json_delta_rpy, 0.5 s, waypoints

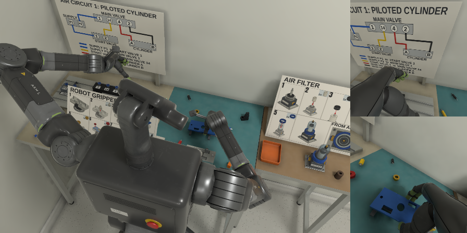R 501 -88 46, 0 17 -99, 100 0 0, 54, tips 15 13 124, 24 81 125, 6 82 125, -10 42 57, -22 41 51. L 532 303 270, 29 -51 -81, -86 -50 0, 96, tips 15 12 123, 21 -106 124, 4 -106 125, -13 -107 122, -28 -104 102. Base. Camera -355 -198 1159, 61 19 -77, 30 -95 0

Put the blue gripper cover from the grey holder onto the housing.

{"right": {"position": {"x": -15.3, "y": -2.3, "z": 25.1}, "rotation": {"roll": 0.7, "pitch": -0.1, "yaw": 0.0}, "grip": 0.40, "thumb": {"thumb_x": 1.3, "thumb_y": 22.5, "thumb_z": -3.9}, "index": {"index_x": -1.0, "index_y": -12.1, "index_z": -1.2}, "middle": {"middle_x": -0.2, "middle_y": -11.1, "middle_z": -2.0}, "ring": {"ring_x": -0.1, "ring_y": 0.5, "ring_z": -0.4}, "little": {"little_x": 0.4, "little_y": 0.0, "little_z": -0.1}}, "left": {"position": {"x": -0.1, "y": 0.1, "z": 0.0}}, "base": {"forward": -0.1, "left": 0.0, "turn_left": 0.0}}
